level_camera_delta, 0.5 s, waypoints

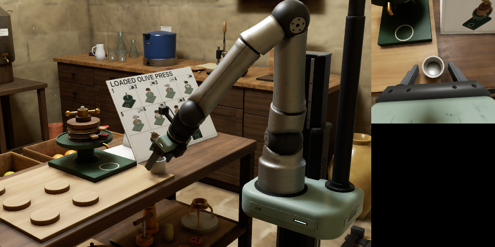R -87 499 1305, -47 80 38, 63 0 78, 76. Base. Camera 548, 0 28 96, 100 1 0

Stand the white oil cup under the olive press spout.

R497512503500500500460 B500500500
